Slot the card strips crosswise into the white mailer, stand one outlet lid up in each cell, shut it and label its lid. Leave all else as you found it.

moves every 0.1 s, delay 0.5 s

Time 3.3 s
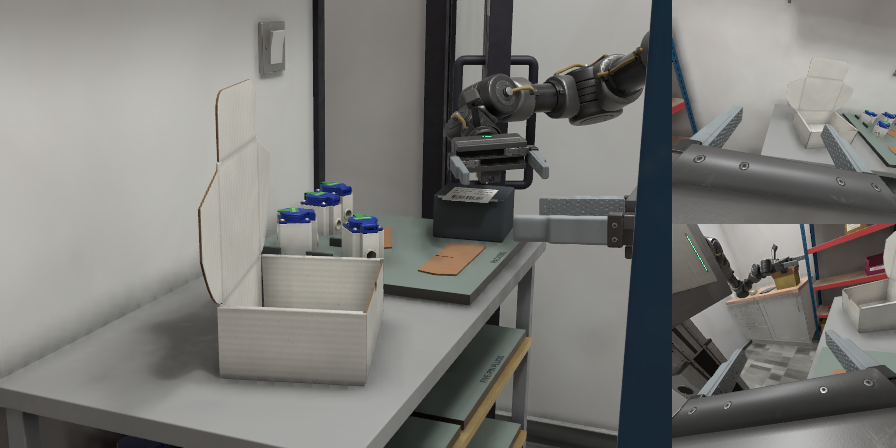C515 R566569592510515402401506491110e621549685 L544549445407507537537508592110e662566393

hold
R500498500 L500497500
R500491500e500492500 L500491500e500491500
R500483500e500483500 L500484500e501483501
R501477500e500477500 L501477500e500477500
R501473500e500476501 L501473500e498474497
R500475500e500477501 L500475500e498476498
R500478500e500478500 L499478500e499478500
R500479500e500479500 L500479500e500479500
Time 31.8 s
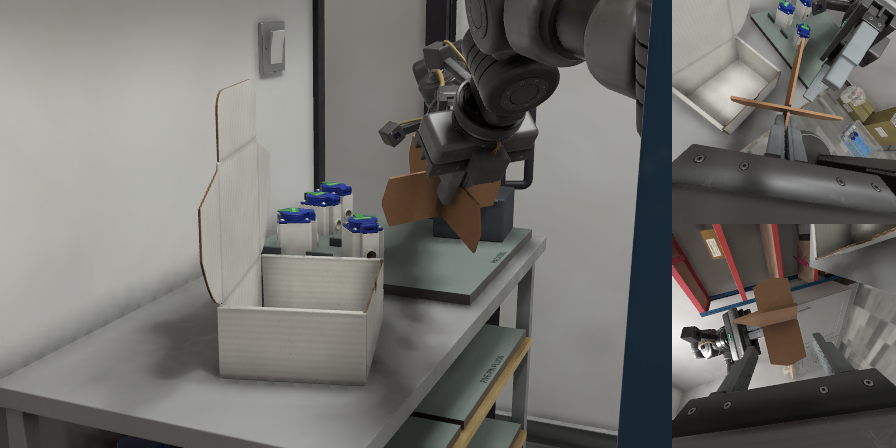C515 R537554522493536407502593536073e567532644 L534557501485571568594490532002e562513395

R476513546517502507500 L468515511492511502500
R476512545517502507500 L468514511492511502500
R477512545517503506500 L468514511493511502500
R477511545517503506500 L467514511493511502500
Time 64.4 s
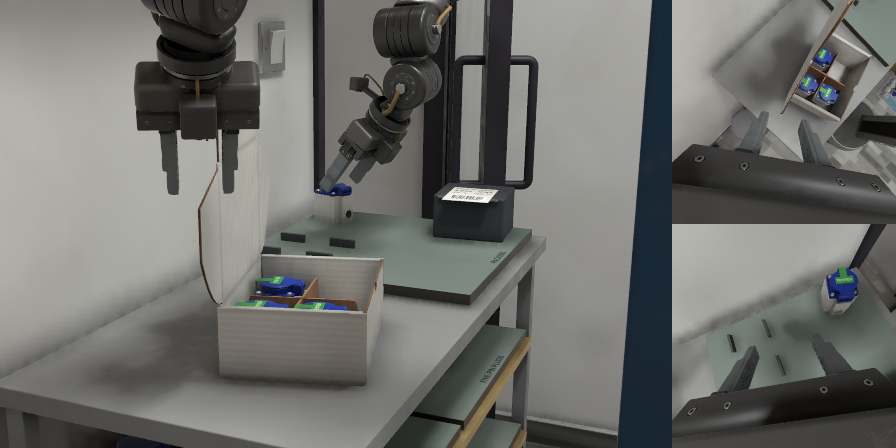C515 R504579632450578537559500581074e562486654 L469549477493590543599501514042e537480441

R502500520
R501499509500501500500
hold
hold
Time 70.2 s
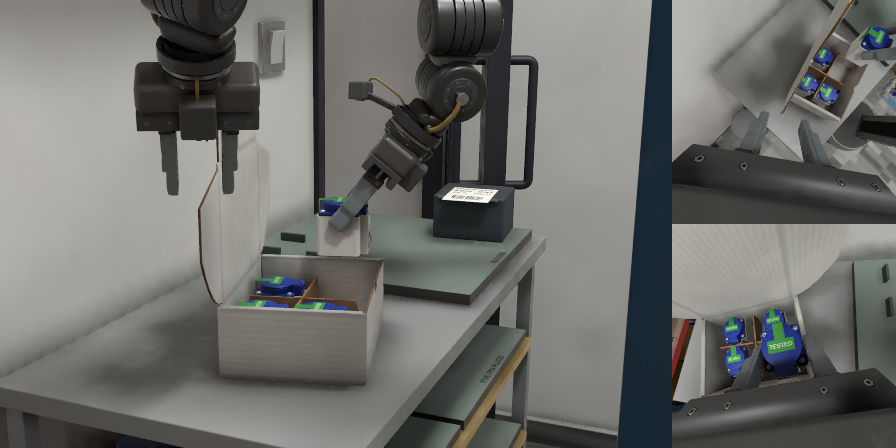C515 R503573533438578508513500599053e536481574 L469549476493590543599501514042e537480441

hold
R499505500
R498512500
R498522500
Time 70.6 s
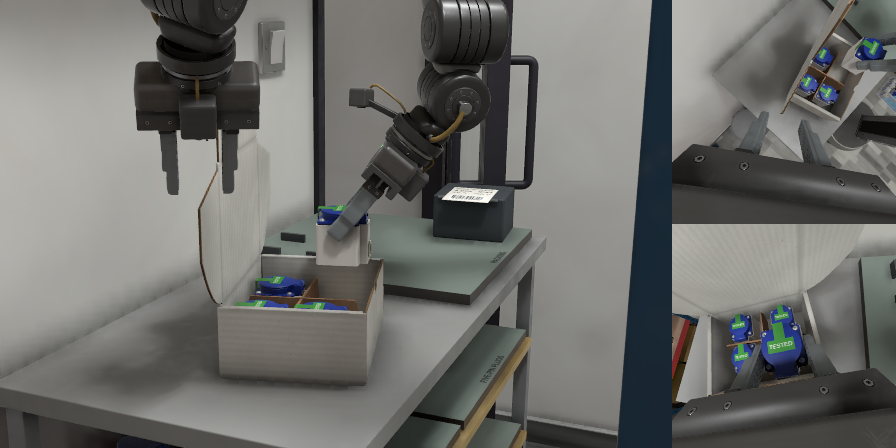C515 R502574531438578508514500599053e537482571 L469549477493590543599501514042e537480441

R498528500
R499531500
R499531500
R497528500e501527503
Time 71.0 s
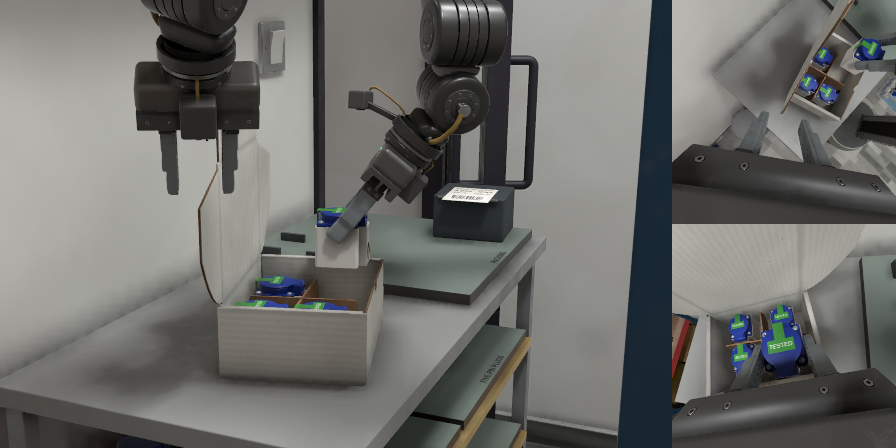C515 R502577531437578508514500599053e537484571 L469549476493590543599501514042e537480441

R496525501e501527507
R496519501e501520506
R498513501
R500506500
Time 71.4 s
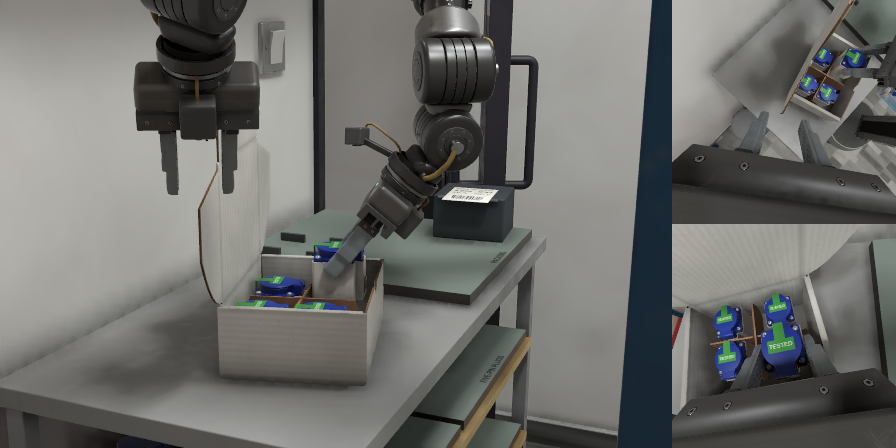C515 R501591531438578509514500599053e537494570 L469549476493590543599501514042e537480441

R501501500500500501510
R501501500500500500506
hold
R500501500
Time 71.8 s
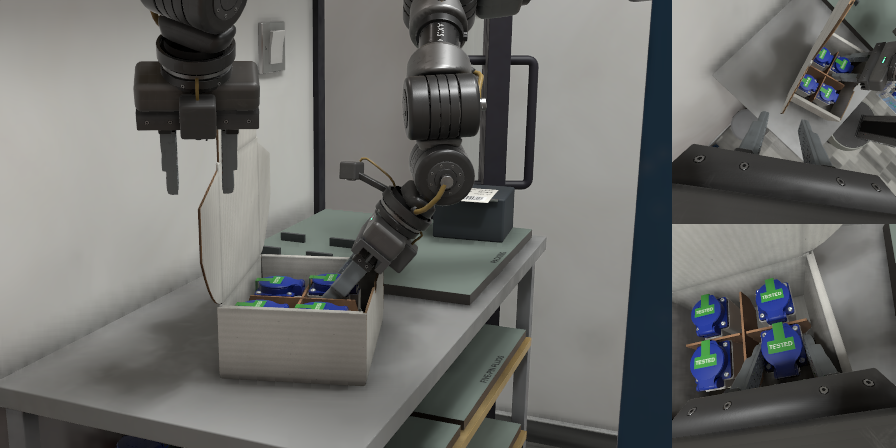C515 R499598531438578508514500599053e537503572 L469549477493590543599501514042e537480441

R500498500
R501493500
R503485500
R504474500
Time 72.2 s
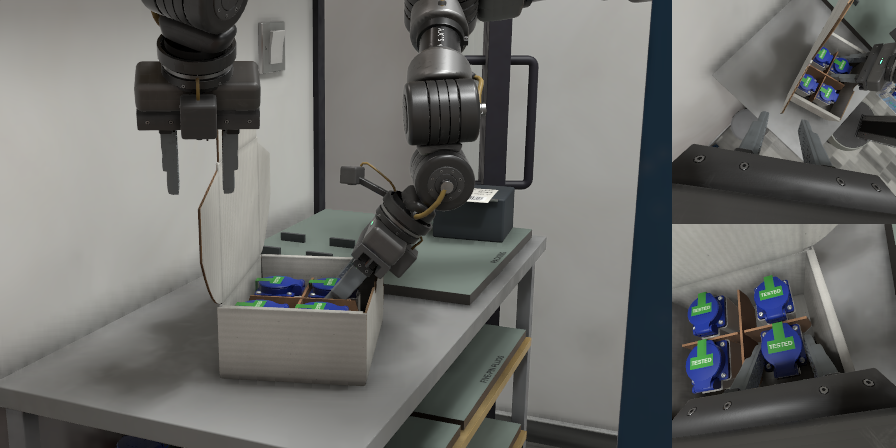C515 R500598531438578508514500599059e538504572 L469549476493590543599501514042e537480441

R504464499500500500460
R500455499500499501460
R496451500500499501460e499455500
R492448501500499501460e502447500
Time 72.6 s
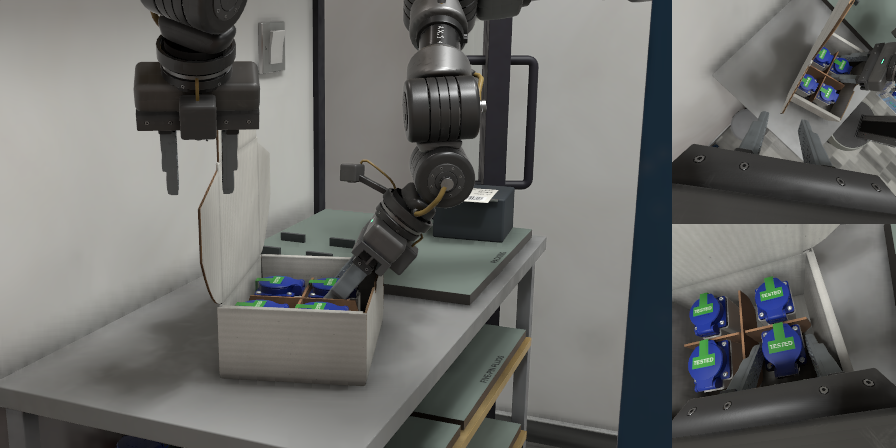C515 R500595531437578508513500599059e537501572 L469549476493590543599501514042e537480441

R489446501500499501462e503452506
R487445500500499501500e506452506
R486446501500499501500e510448504
R487445500500499501500e511453507
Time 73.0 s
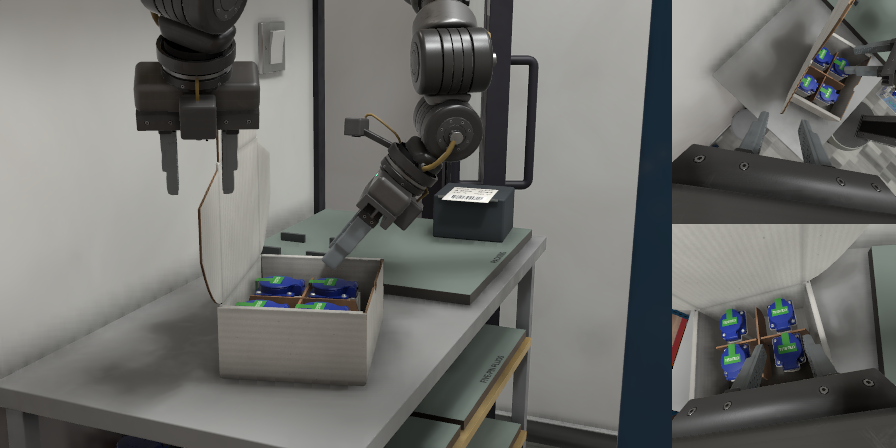C515 R500575531436577507512501599031e536488573 L469549477493590543599501514042e537480441

R487444500500499501500e511461511
R487445500500498501500e511465512
R486445501e512467512
R485446500500498501500e513470510
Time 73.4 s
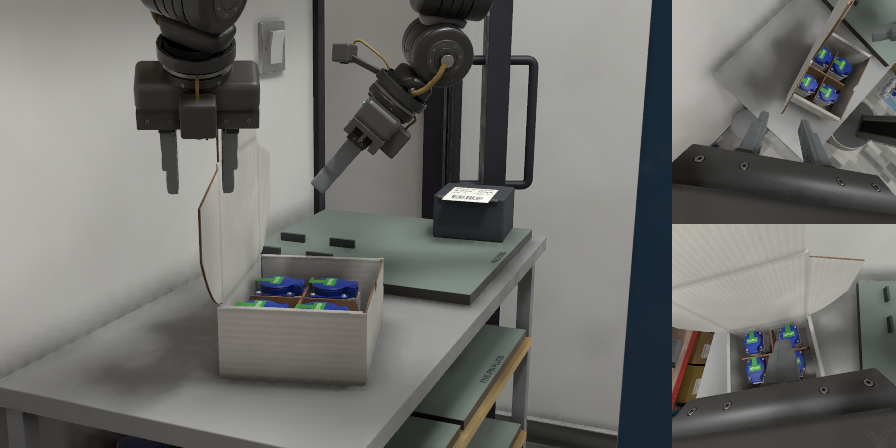C515 R495555531435576506511501599000e539466575 L469549477493590543599501514042e537480441

R483449497500497501500
R478459489500494501500
R471473481500490500500
R465494472501486499500
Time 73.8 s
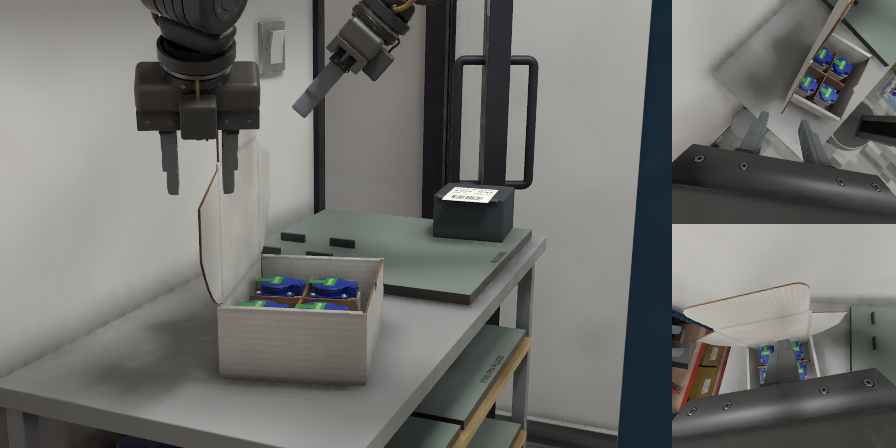C515 R489531531434575505508501600000e544451580 L469549476493590543599501514042e537480441

R463512467501483499500
R464522466500483499500
R469523469500485499500
R479518477500489499500
